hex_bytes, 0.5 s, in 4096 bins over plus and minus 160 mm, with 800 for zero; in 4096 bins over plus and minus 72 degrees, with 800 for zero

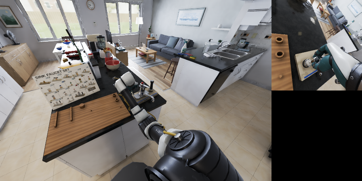R -40 496 598, 0 100 0, 20 0 98, 16, tips 15 28 124, 23 59 125, 6 60 125, -10 42 56, -22 42 51. Base. Head -42 38. Camera 624, 0 63 78, 100 0 0

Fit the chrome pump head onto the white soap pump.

8018008AB8047FE7E6FD77F280C7FD800800800800800800800800800800800800800800800800800
